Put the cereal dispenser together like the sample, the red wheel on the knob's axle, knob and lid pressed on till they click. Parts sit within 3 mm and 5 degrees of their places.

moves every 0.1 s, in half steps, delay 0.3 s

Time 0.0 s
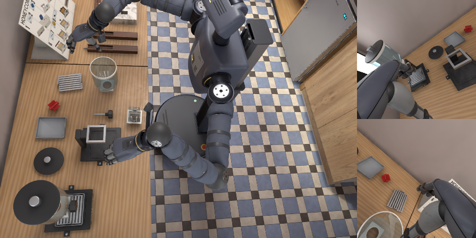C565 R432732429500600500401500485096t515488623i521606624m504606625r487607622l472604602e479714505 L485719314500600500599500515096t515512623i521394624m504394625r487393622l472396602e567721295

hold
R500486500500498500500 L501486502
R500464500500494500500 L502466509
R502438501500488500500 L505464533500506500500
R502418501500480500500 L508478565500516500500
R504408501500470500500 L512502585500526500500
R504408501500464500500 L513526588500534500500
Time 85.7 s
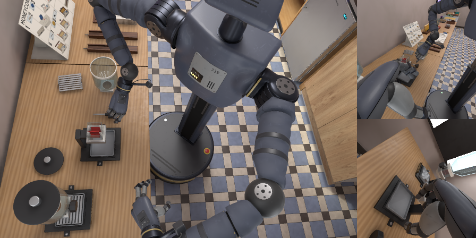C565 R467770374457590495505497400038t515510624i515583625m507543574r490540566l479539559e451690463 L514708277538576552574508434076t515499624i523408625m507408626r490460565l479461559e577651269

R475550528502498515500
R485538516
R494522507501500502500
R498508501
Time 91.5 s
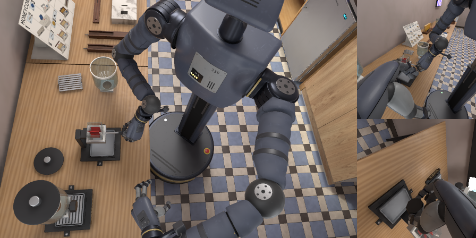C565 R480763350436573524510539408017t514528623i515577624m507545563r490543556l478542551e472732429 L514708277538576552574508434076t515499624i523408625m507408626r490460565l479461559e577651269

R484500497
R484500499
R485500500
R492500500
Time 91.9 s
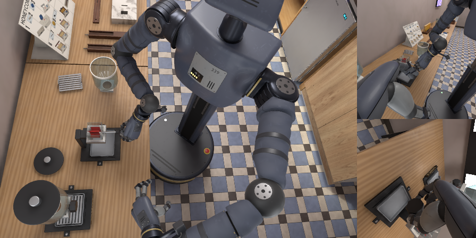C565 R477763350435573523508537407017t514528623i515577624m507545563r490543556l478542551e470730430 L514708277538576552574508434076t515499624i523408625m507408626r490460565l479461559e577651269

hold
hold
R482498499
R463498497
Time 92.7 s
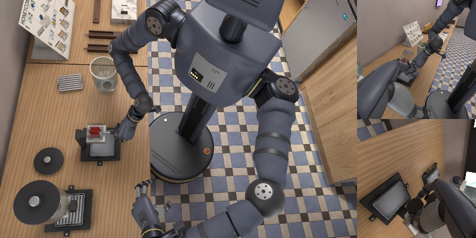C565 R470763349435573524508537408017t514528623i515577624m507545563r490543556l478542551e466727432 L514708277538576552574508434076t515499624i523408625m507408626r490460565l479461559e577651269

R473502498
R465504498
R456506499
R450508500t504543477i508446474
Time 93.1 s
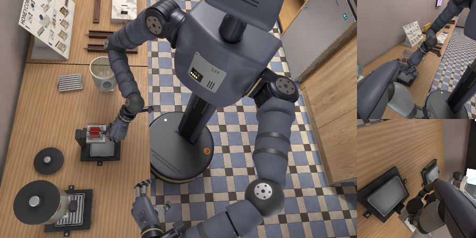C565 R464763349436573523509537408017t515528623i515577624m507545563r490543556l478542551e464725433 L514708277538576552574508434076t515499624i523408625m507408626r490460565l479461559e577651269

R450508500
hold
R454510499
hold
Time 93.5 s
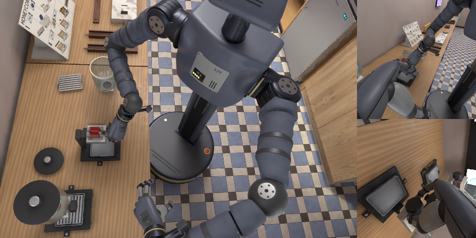C565 R463763348436574523510537408017t520529623i517577624m507545563r490543556l478542551e462724434 L516707277538577552574508434076t515499624i523408625m507408626r490460565l479461559e577651270

R459510498
R479508500
R498506501
R506506502499504502500
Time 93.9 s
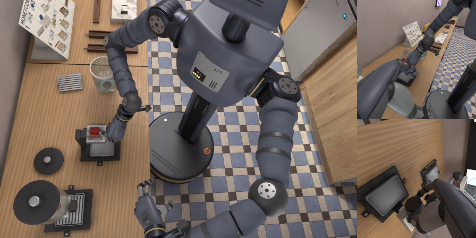C565 R462763349437574522511537408017t521529622i517577624m507545563r490543556l478542551e462724434 L516707277538577552574508434076t515499624i523408625m507408626r490460565l479461559e577652269

R510504503
R510504503
Rt505541478
R504502501
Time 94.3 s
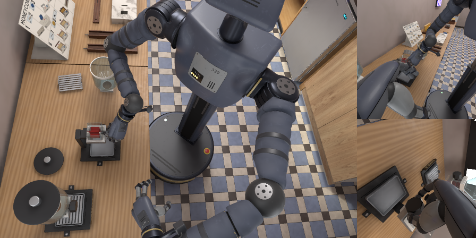C565 R463763349436573523509537407017t517529623i515578624m507545563r490543556l478542551e464726433 L514708277539576552574508433076t515499624i523408625m507408626r490460565l479461559e577651269

hold
hold
R510500501
R516500501
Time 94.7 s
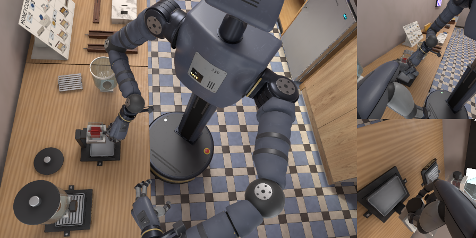C565 R464763349436573523508537407017t517530622i514578624m507545563r490543556l478542551e464726433 L514708277538576552574508433076t515499624i523408625m507408626r490460565l479461559e577651269

R521500500
R523500501
hold
R523498501
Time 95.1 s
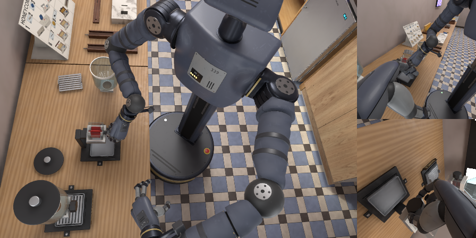C565 R465764349435573524507537407017t516530622i514578624m507545563r490543556l478542551e465726433 L514708277539576552574508433076t515499624i523408625m507408626r490460565l479461559e577651269

hold
hold
R521494500505496489500t509541478i511444474
R517492499510494482500
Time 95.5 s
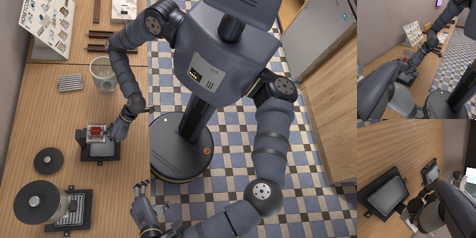C565 R465764349435572524507537407017t515530622i513579624m507545563r490543556l478542551e465727433 L513708277539576552574508433076t515499624i523408625m507408626r490460565l479461559e577651269

R507494498507494483500
R497496497t505540478
R486500498
R476502497
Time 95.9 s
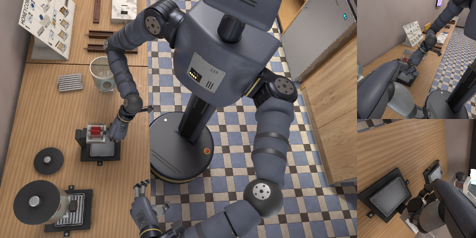C565 R464763349441576526511540409016t517531623i513579624m507545563r490543556l478542551e464726432 L513708277539576552574508433076t515499624i523408625m507408626r490460565l479461559e577651269

R468506497
R457508496
R459508498
hold
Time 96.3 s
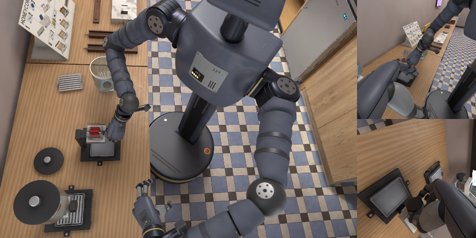C565 R463763349442577525514540409016t519530623i514578624m507545563r490543556l478542551e462724432 L515707277538577552574508434076t515499624i523408625m507408626r490460565l479461559e577651270

hold
R482508499496506513500
R499508502492508520500
R502508501493506515500
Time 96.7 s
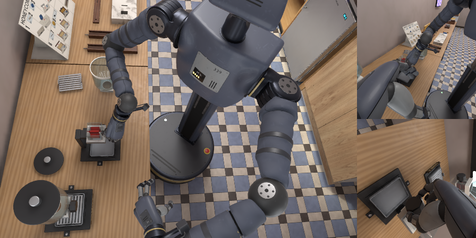C565 R462763349442578525515540410016t521530622i515578624m507545563r490543556l478542551e461723433 L516707277538577552574508434076t515499624i523408625m507408626r490460565l479461559e577651270

R502506501496504507500
hold
hold
Rt506540478
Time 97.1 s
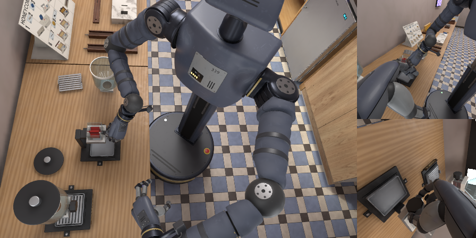C565 R464763349436573523509537408016t517530622i514579624m507545563r490543556l478542551e464726433 L514708277538576552574508433076t515499624i523408625m507408626r490460565l479461559e577651269

R496502499
Rt505532486i507455485
Rt501511497i502484498
Rt500499500i500501500
Rt499500499i499504499
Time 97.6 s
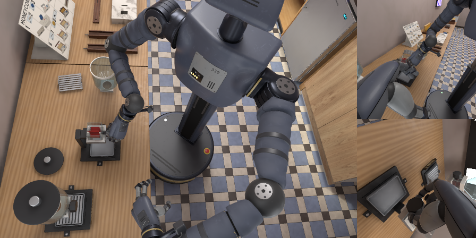C565 R464763349436573523508537407017t517530623i514579624m507545563r490543556l478542551e464726433 L514708277538576552574508433076t515499624i523408625m507408626r490460565l479461559e577651269

Rt499499499i499505500
Rt500498499i499504500
Rt499483501i500507501m500499505r500498503l501498503
Rt499484502i501504501m500500506l501497504
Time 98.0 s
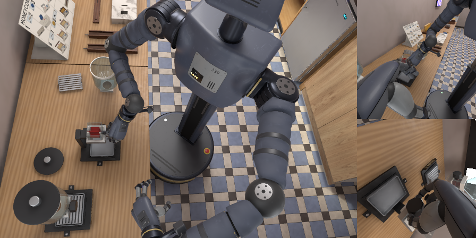C565 R463763349436573524508537407022t516527623i514581624m507545563r490543556l478542551e464726433 L514708277538576552574508434076t515499624i523408625m507408626r490460565l479461559e577651269

Rt499489501i501500501m500500506r500498507l500499503
Ri501496501m500500506r500500504l500499502
R504498501i500496500m500499505r500500503l500500502
R516490501i500497500r500500502
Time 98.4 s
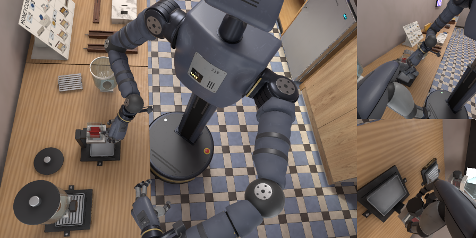C565 R463763349436573524508537407039t515511624i514587625m507544569r490541560l478540554e464726433 L514708277538576552574508434076t515499624i523408625m507408626r490460565l479461559e577651269

R530480503t500500501r500500502l500500502
R539470503r500500502
R541464502r500500502l501500502
R531468501
